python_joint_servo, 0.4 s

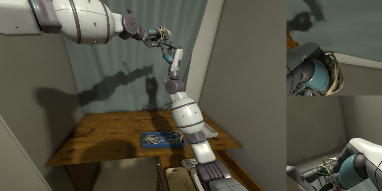R joints 66 12 -16 96 -135 -21 -161, 802 -118 825, 58 56 59, -17 -62 76, 0, tips 20 51 152, 25 66 155, 9 54 84. L joints 147 25 -113 81 135 -14 119, 849 -130 881, 17 -96 21, -80 -1 60, 0, tips 16 -59 149, 30 -59 153, 4 -66 155. Torso joints 520. Base. Head 0 23. Camera 178 0 770, 92 0 -39, 0 -100 0
right.servo_j([1.155, 0.207, -0.273, 1.673, -2.359, -0.361, -2.803])
right.gripper.move(0.000)
right.move_thumb(0.020, 0.051, 0.152)
right.move_index(0.025, 0.066, 0.155)
right.move_middle(0.009, 0.054, 0.084)
left.servo_j([2.563, 0.443, -1.974, 1.406, 2.351, -0.241, 2.070])
left.gripper.move(0.000)
left.move_thumb(0.016, -0.059, 0.149)
left.move_index(0.030, -0.059, 0.153)
left.move_middle(0.004, -0.066, 0.155)
torso.move(0.520)
base.move(0.000, 0.000, 0.000)
head.move(0.002, 0.399)

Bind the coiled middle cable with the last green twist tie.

right.servo_j([1.154, 0.206, -0.272, 1.674, -2.360, -0.360, -2.806])
right.gripper.move(0.015)
right.move_thumb(0.021, 0.034, 0.153)
right.move_index(0.023, 0.082, 0.155)
right.move_middle(0.009, 0.053, 0.092)
left.servo_j([2.564, 0.442, -1.974, 1.406, 2.351, -0.243, 2.070])
left.move_thumb(0.024, -0.079, 0.141)
left.move_index(0.029, -0.043, 0.145)
left.move_middle(0.006, -0.054, 0.149)
